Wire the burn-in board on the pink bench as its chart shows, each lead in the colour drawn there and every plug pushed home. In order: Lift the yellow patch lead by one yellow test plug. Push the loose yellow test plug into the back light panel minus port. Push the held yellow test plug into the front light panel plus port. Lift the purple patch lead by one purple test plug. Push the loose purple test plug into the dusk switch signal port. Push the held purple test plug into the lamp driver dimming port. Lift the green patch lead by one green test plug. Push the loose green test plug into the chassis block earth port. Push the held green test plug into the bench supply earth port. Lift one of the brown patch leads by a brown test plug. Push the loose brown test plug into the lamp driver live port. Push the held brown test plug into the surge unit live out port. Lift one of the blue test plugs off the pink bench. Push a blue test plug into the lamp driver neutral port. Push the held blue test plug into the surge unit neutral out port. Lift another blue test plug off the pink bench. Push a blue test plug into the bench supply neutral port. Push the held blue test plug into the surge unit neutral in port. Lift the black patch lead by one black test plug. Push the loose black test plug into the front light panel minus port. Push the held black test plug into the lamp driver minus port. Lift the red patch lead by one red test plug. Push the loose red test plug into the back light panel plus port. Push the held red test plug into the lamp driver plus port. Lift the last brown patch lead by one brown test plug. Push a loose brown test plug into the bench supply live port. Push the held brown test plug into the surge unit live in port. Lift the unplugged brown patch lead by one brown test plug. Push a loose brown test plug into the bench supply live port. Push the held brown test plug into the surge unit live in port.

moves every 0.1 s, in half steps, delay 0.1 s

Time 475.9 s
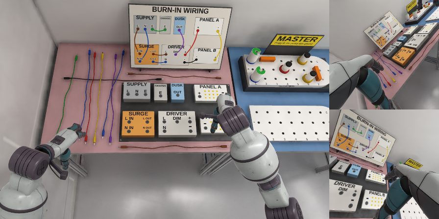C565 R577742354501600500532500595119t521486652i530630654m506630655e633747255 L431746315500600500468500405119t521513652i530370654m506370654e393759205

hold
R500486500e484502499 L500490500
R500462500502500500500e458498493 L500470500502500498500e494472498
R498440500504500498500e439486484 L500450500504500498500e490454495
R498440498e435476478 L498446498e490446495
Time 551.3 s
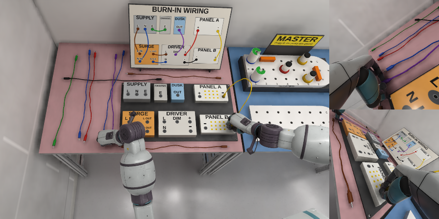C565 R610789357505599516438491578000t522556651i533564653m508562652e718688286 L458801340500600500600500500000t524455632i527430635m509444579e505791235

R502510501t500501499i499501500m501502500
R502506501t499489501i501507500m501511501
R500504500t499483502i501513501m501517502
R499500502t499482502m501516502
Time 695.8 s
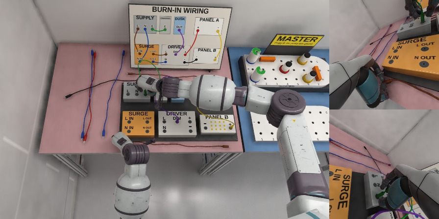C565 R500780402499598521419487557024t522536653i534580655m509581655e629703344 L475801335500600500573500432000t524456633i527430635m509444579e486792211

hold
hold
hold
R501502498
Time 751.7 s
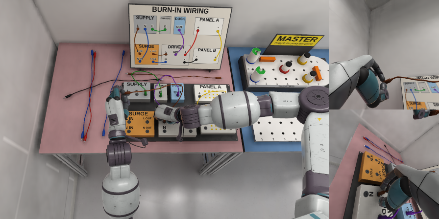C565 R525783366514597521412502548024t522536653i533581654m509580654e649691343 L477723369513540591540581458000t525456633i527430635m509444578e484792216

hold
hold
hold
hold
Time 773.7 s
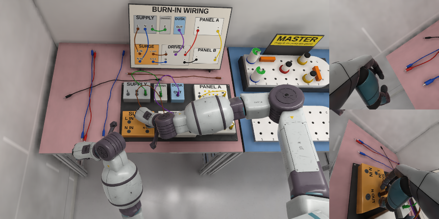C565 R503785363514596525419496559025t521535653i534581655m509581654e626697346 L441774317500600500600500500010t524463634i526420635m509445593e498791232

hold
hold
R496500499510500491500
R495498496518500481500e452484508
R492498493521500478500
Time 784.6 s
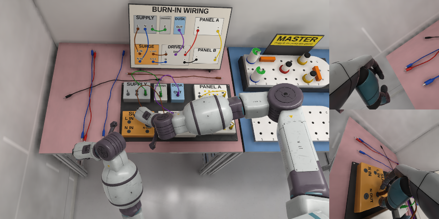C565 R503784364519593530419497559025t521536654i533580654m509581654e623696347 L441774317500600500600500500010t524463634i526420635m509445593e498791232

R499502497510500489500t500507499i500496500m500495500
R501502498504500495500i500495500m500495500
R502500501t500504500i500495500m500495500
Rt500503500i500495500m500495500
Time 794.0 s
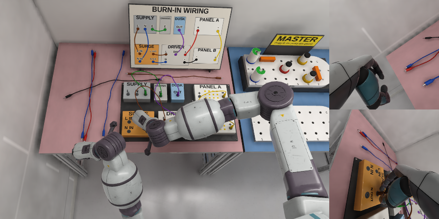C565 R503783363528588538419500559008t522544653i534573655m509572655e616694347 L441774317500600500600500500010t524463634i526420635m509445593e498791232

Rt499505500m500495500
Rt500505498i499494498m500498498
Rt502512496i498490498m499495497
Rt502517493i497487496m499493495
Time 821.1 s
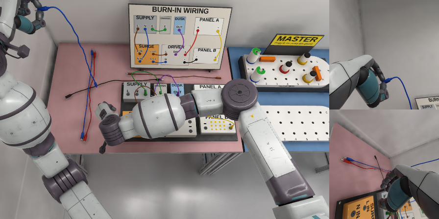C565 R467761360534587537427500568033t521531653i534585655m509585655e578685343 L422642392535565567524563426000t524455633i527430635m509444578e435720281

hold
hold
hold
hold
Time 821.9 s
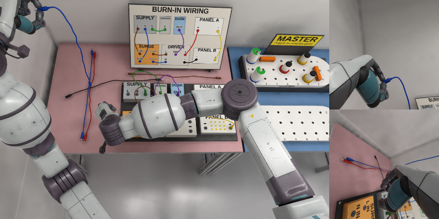C565 R467761360534587537427500568033t521531653i534585655m509585655e578685343 L422642392535565567524563426000t524455633i527430635m509444578e435720281

hold
hold
hold
hold
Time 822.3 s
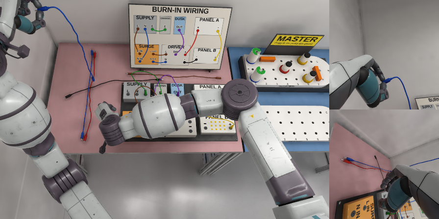C565 R467761360534587537427500568033t521531653i534585655m509585655e578685343 L422642392535565567524563426000t524455633i527430635m509444578e435720281

L500490500
L500480500
L500474500
L500476500
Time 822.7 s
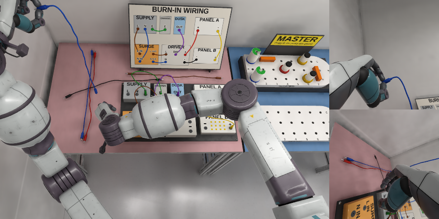C565 R467761360534587537427500568033t521531653i534585655m509585655e578685343 L422640392535565567524563426000t524455633i527430635m509444578e435718282

L500474500
L500474500
L500474500
L500476500
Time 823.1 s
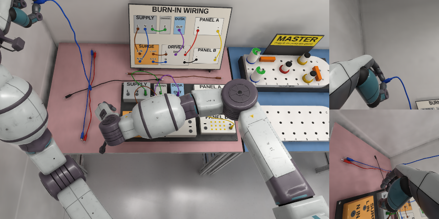C565 R467761360534587537427500568033t521531653i534585655m509585655e578685343 L422635392535565567524563426000t524455633i527430635m509444578e434714283

L500476500
L500480500
hold
hold
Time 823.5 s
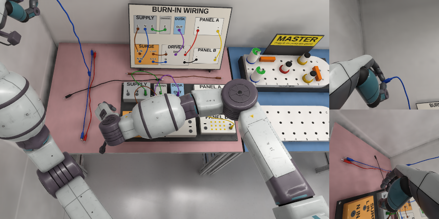C565 R467761360534587537427500568033t521531653i534585655m509585655e578685343 L422630392535565567524563426000t524455633i527430635m509444578e434710285

hold
hold
L500498500
hold
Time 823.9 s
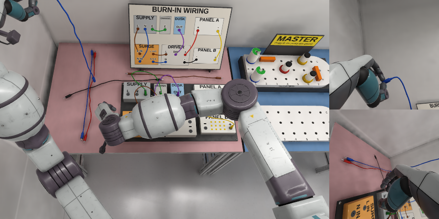C565 R467761360534587537427500568033t521531653i534585655m509585655e578685343 L422630392535565567524563426000t524455633i527430635m509444578e434710285

hold
hold
hold
hold
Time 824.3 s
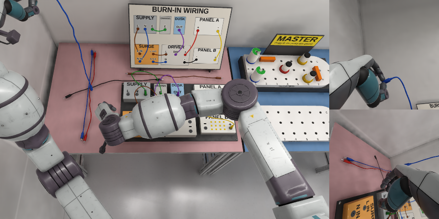C565 R467761360534587537427500568033t521531653i534585655m509585655e578685343 L422629392535565567524563426000t524455633i527430635m509444578e434710285

hold
Lt501490495i502512493
hold
hold
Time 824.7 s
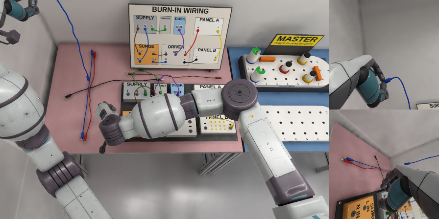C565 R467761360534587537427500568033t521531653i534585655m509585655e578685343 L422630392535565567524563426000t524455633i527430635m509444578e434710285

hold
hold
hold
hold
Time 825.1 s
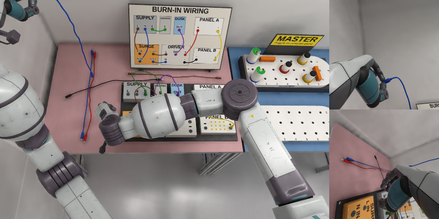C565 R467761360534587537427500568033t521531653i534585655m509585655e578685343 L422630392535565567524563426000t524455633i527430635m509444578e434710285

hold
hold
hold
hold
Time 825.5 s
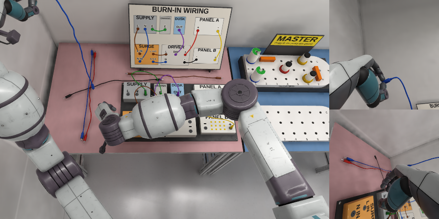C565 R467761360534587537427500568033t521531653i534585655m509585655e578685343 L422630392535565567524563426000t524455633i527430635m509444578e434710285

hold
L500490500
L500482500
L500474500
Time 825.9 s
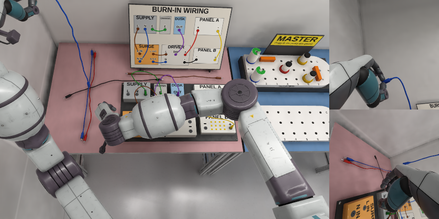C565 R467761360534587537427500568033t521531653i534585655m509585655e578685343 L422629392535565567524563426000t524455633i527430635m509444578e434709285

L500474500
L500474500
L500476500
L500474500
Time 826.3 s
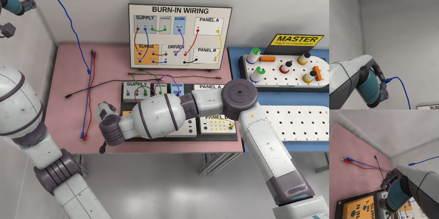C565 R467761360534587537427500568033t521531653i534585655m509585655e578685343 L422624392535565567524563426000t524455633i527430635m509444578e433705286

L500472500
L500476500
L500480500
L501488498
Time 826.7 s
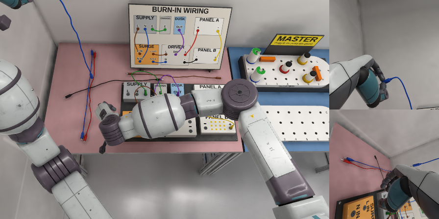C565 R467761360534587537427500568033t521531653i534585655m509585655e578685343 L422619392535565567524563426000t524455633i527430635m509444578e433700287

hold
hold
hold
hold
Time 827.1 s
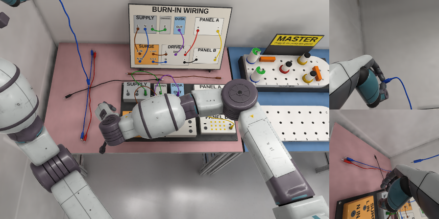C565 R467761360534587537427500568033t521531653i534585655m509585655e578685343 L423617392535565567524563426000t524455633i527430635m509444578e433699288

hold
hold
hold
hold
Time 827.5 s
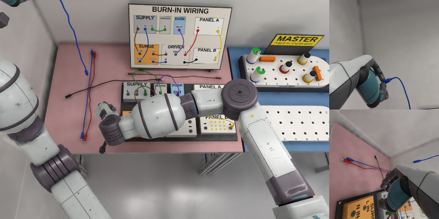C565 R467761360534587537427500568033t521531653i534585655m509585655e578685343 L423617392535565567524563426000t524455633i527430635m509444578e433699288

hold
hold
hold
hold
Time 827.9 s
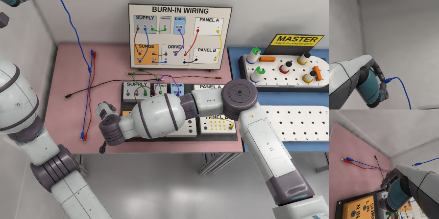C565 R467761360534587537427500568033t521531653i534585655m509585655e578685343 L422617392535565567524563426000t524455633i527430635m509444578e433699288

hold
hold
hold
hold
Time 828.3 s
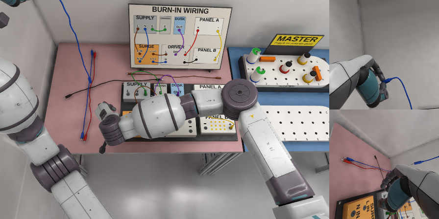C565 R467761360534587537427500568033t521531653i534585655m509585655e578685343 L422617392535565567524563426000t524455633i527430635m509444578e433699288

hold
hold
hold
hold
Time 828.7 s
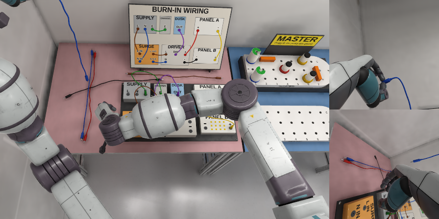C565 R467761360534587537427500568033t521531653i534585655m509585655e578685343 L422617392535565567524563426000t524455633i527430635m509444578e433699288

hold
hold
L500490500
L500482500
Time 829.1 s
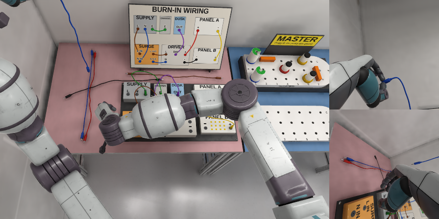C565 R467761360534587537427500568033t521531653i534585655m509585655e578685343 L422617392535565567524563426000t524455633i527430635m509444578e433699288

L500474500
L500474500
L500474500
L500474500
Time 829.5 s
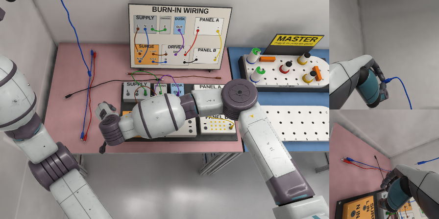C565 R467761360534587537427500568033t521531653i534585655m509585655e578685343 L422613392535565567524563426000t524455633i527430635m509444578e433695289

L500474500
L500476500
L500478500
L500480500
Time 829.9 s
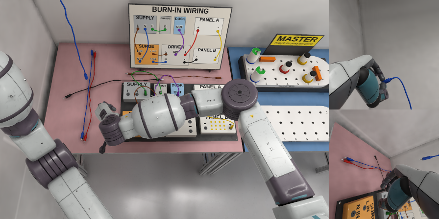C565 R467761360534587537427500568033t521531653i534585655m509585655e578685343 L422608392535565567524563426000t524455633i527430635m509444578e433690289

L500488500
hold
hold
hold
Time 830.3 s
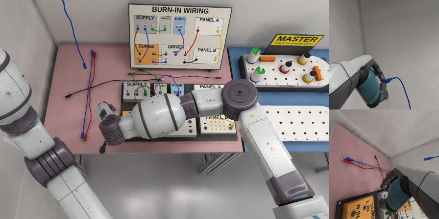C565 R467761360534587537427500568033t521531653i534585655m509585655e578685343 L423605392535565567524563426000t524455633i527430635m509444578e433688290

hold
hold
hold
hold
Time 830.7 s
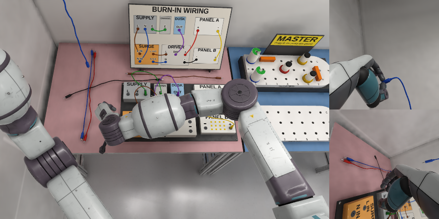C565 R467761360534587537427500568033t521531653i534585655m509585655e578685343 L422605392535565567524563426000t524455633i527430635m509444578e433688290

hold
Lt503491496
hold
hold
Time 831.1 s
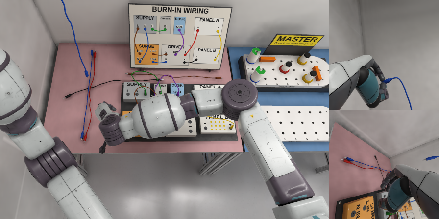C565 R467761360534587537427500568033t521531653i534585655m509585655e578685343 L422605392535565567524563426000t524455633i527430635m509444578e433688290

hold
hold
hold
hold
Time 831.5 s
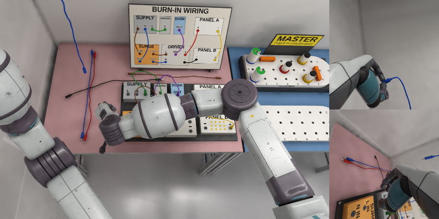C565 R467761360534587537427500568033t521531653i534585655m509585655e578685343 L422605392535565567524563426000t524455633i527431635m509444578e433688290

hold
hold
hold
hold
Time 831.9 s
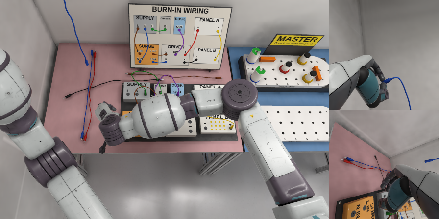C565 R467761360534587537427500568033t521531653i534585655m509585655e578685343 L422605392535565567524563426000t524455633i527431635m509444578e433688290

hold
hold
hold
hold
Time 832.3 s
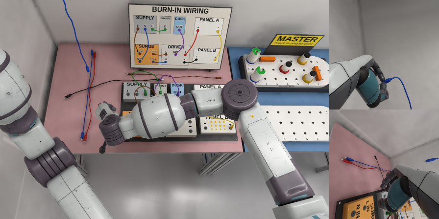C565 R467761360534587537427500568033t521531653i534585655m509585655e578685343 L422605392535565567524563426000t524455633i527431635m509444578e433688290

hold
hold
hold
hold
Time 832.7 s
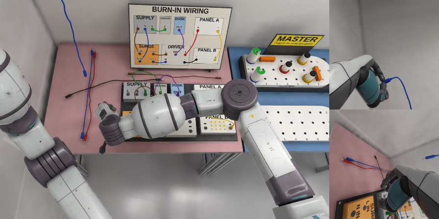C565 R467761360534587537427500568033t521531653i534585655m509585655e578685343 L422605392535565567524563426000t524455633i527431635m509444578e433688290

hold
hold
hold
hold
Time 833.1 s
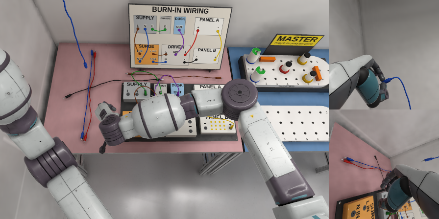C565 R467761360534587537427500568033t521531653i534585655m509585655e578685343 L422605392535565567524563426000t524455633i527431635m509444578e433688290

hold
hold
hold
hold
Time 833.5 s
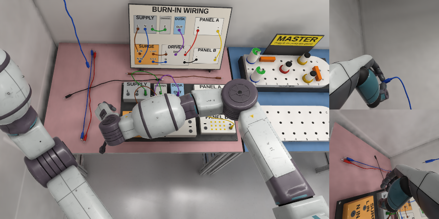C565 R467761360534587537427500568033t521531653i534585655m509585655e578685343 L422605392535565567524563426000t524455633i527431635m509444578e433688290

hold
hold
hold
hold
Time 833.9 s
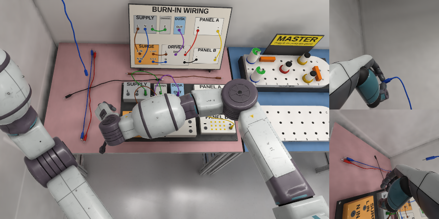C565 R467761360534587537427500568033t521531653i534585655m509585655e578685343 L422605392535565567524563426000t524455633i527431635m509444578e433688290

hold
hold
hold
hold
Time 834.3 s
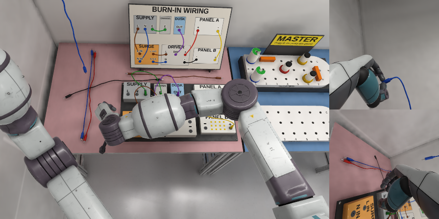C565 R467761360534587537427500568033t521531653i534585655m509585655e578685343 L422605392535565567524563426000t524455633i527431635m509444578e433688290

hold
hold
hold
hold
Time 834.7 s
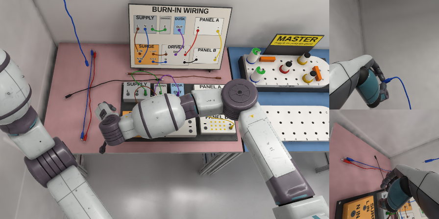C565 R467761360534587537427500568033t521531653i534585655m509585655e578685343 L422605392535565567524563426000t524455633i527431635m509444578e433688290

hold
hold
hold
hold
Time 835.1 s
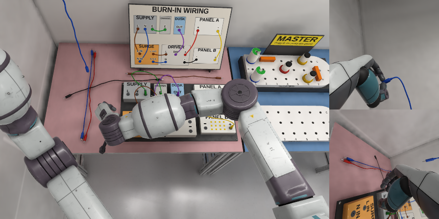C565 R467761360534587537427500568033t521531653i534585655m509585655e578685343 L422605392535565567524563426000t524455633i527431635m509444578e433688290

hold
hold
hold
hold
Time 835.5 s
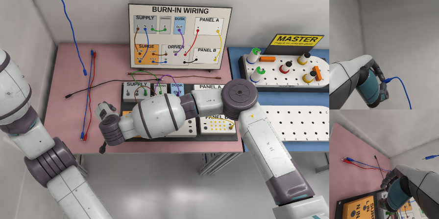C565 R467761360534587537427500568033t521531653i534585655m509585655e578685343 L422605392535565567524563426000t524455633i527431635m509444578e433688290

hold
hold
Lt501490496i503512492
hold
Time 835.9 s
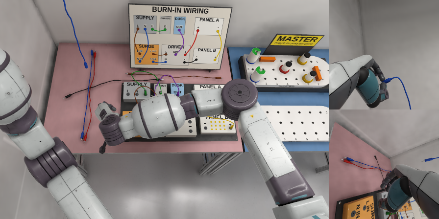C565 R467761360534587537427500568033t521531653i534585655m509585655e578685343 L422605392535565567524563426000t525455633i527431635m509444578e433688290

hold
hold
hold
hold
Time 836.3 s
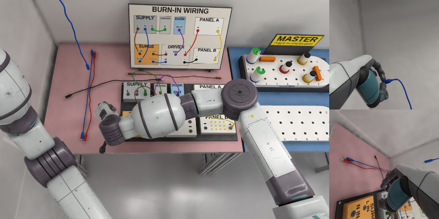C565 R467761360534587537427500568033t521531653i534585655m509585655e578685343 L422605392535565567524563426000t523455633i530431635m509444578e433688290

hold
hold
hold
hold
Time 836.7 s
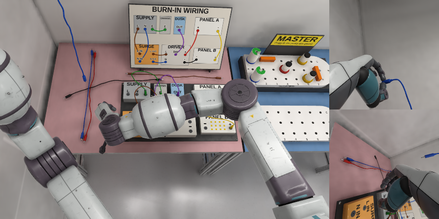C565 R467761360534587537427500568033t521531653i534585655m509585655e578685343 L422605392535565567524563426000t523455633i530431635m509444578e433688290

hold
hold
Lt504491496
hold
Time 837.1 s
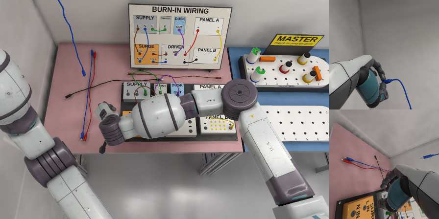C565 R467761360534587537427500568033t521531653i534585655m509585655e578685343 L422605392535565567524563426000t523455633i530431635m509444578e433688290

hold
hold
hold
hold
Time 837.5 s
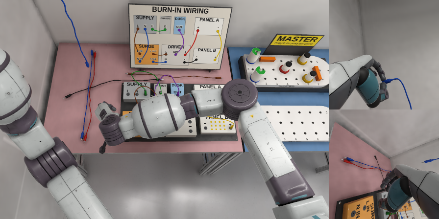C565 R467761360534587537427500568033t521531653i534585655m509585655e578685343 L422605392535565567524563426000t524455633i530431635m509444578e433688290

hold
L500520496
L499546491
L498578489
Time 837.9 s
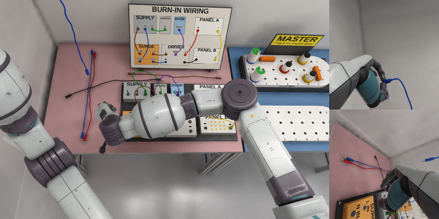C565 R467761360533587537427500568033t521531653i534585655m509585655e578685343 L423606391535565567524563426000t525455633i530431635m509444578e433689290

L495596483e501592479
L497610480
L498614478
L499614478
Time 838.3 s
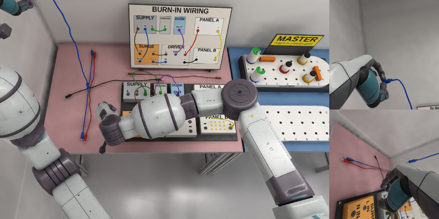C565 R467762360533587537427500568033t521531653i534585655m509585655e578685343 L422625388535565567524563426000t525455633i530431635m509444578e433707285

L499614478
L498616478
L497612480
L498602482e520578458
